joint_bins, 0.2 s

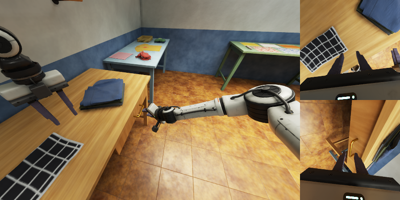R joints 85 18 -123 86 17 -27 -23, 609 25 761, 62 46 -64, 22 68 70, 35. L joints 122 67 -109 111 105 -95 -87, 401 330 977, 0 0 -100, 77 -64 0, 51. Torso joints 311. Base. Head 0 42. Camera 154 0 1287, 74 0 -67, 0 -100 0

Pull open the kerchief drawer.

126 126 128 123 126 133 126 69 128 128 128 128 128 128 128 101 128 128 128 128 128 128
